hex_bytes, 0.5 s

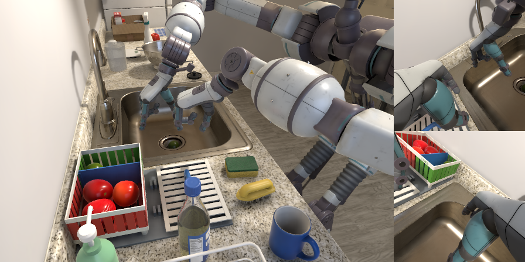R -142 511 843, 11 99 -4, -87 7 -49, 84, tips 22 -14 152, 22 128 153, 8 54 93. L -23 453 708, -8 99 14, 100 8 2, 30, tips 21 -23 153, 21 -93 155, 9 -55 93. Base. Camera 1496, -1 55 83, 100 1 0

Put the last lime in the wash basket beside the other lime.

4644B4B629299139394A5800800800800800800800800800CBA69EB4982386B6D8BEC800800800800800800800800800800800800
